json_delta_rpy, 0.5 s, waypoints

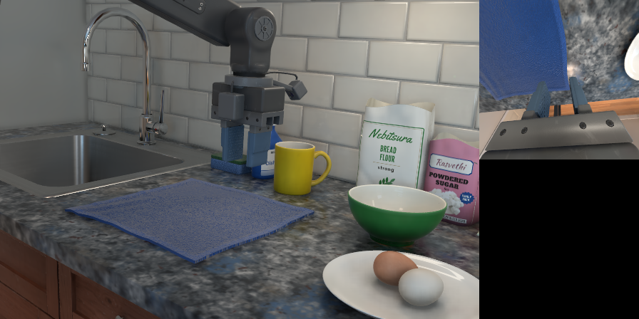R 465 -154 1042, -1 0 -100, 2 -100 0, 36. Camera -125 -644 1213, 74 63 -23, 65 -76 4

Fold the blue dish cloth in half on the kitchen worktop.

{"arm": {"position": {"x": 24.2, "y": -13.4, "z": -54.1}, "rotation": {"roll": -0.2, "pitch": -0.4, "yaw": 0.3}, "grip": 0.29}}
